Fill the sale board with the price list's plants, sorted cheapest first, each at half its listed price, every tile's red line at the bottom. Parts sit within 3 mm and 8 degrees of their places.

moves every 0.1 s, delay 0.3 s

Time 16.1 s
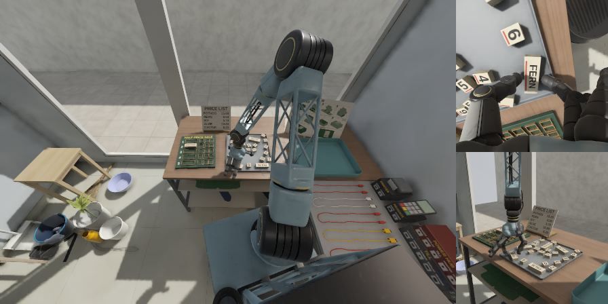C551 R517716397499600497457497410036t500469676i530625657m500528678r470619662e553541366

Rr500503497
Rt500503500m500497500
Rt500505500m500496500
Rt500501500m500499500r500501499
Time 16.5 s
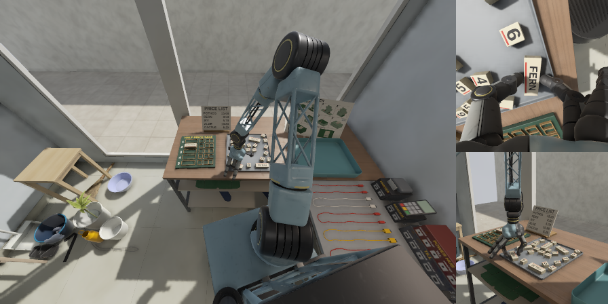C551 R517717397499600497457497410033t500470676i530624658m500527678r470623658e552542367

Rt500502499i500497503m500497499r500497502
Ri500494505r500493505
Rt500503500i500493506m500495499r500493505
Ri500494505
Rt500502500i500494504r500498502
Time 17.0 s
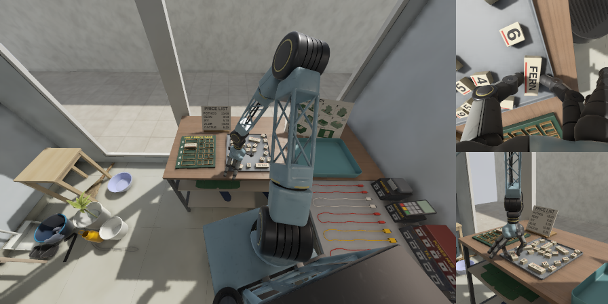C551 R517717397499600497457497410029t500472676i530623658m500525678r470622659e552542367

Rr500498502
R500497500i500497502r500497502
R500491500i500499501r500496503
R500484500
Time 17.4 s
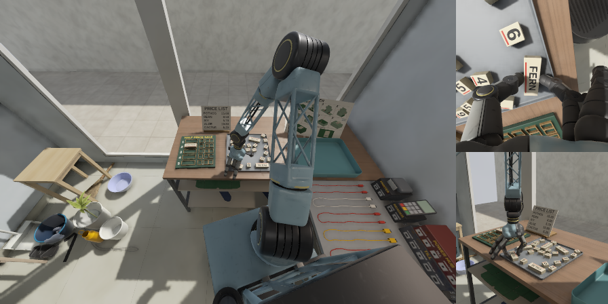C551 R517717397499600497457497410029t500473676i530616664m500525678r470617663e552542367

R499479500500502500500
R492478503500507500500
R483482506500515500500
R472489510500524501500
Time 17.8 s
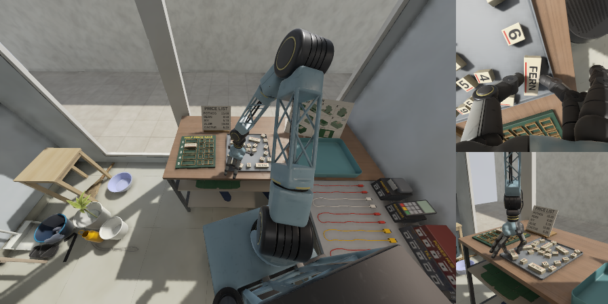C551 R517712397499600497457497410029t500472676i530613666m500524678r470613666e555538363

R464496512500531501500
R459499514500535501500
R458500514501537501500
R458500514501537500500
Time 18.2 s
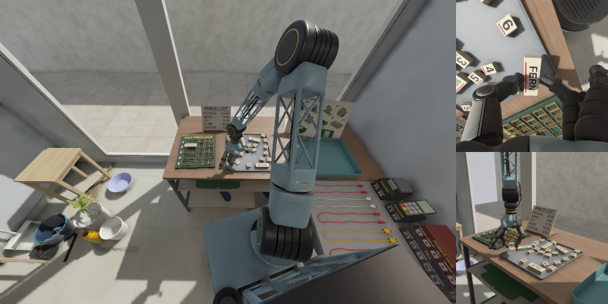C551 R510705400498600498438497421029t500472676i530613666m500524678r470613666e550535361

R457500514501537500500
R457500515501537500500
R458499515502537500500
R458499514502537500500
